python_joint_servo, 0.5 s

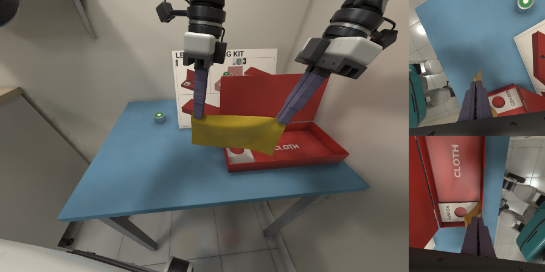R joints 127 27 -114 75 -39 91 -57, 469 -112 181, -18 27 -95, -97 -19 13, 2. L joints 129 17 -111 77 132 -100 146, 443 101 181, -15 6 -99, 99 5 -14, 2. Torso joints 205. Base. Camera 151 19 380, 71 16 -68, 22 -97 0
right.servo_j([2.217, 0.473, -1.992, 1.304, -0.677, 1.594, -1.000])
right.gripper.move(0.002)
left.servo_j([2.253, 0.300, -1.941, 1.343, 2.308, -1.742, 2.549])
left.gripper.move(0.002)
torso.move(0.205)
base.move(0.000, 0.000, 0.000)

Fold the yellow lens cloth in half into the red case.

right.servo_j([2.238, 0.470, -2.108, 1.134, -0.878, 1.790, -1.335])
right.gripper.move(0.001)
left.servo_j([2.190, 0.157, -1.869, 1.223, 2.408, -1.518, 2.745])
left.gripper.move(0.001)
